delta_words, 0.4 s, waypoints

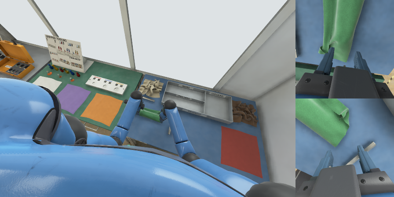R 135 837 312, 0 100 -1, 83 0 55, 63. L -70 833 381, 1 100 0, -32 1 -95, 52. Base. Camera 896, 0 86 51, 100 0 0

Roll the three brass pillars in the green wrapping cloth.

R left 19 away 9 ccw 17 open 7 L left 15 away 8 open 13 B500500500
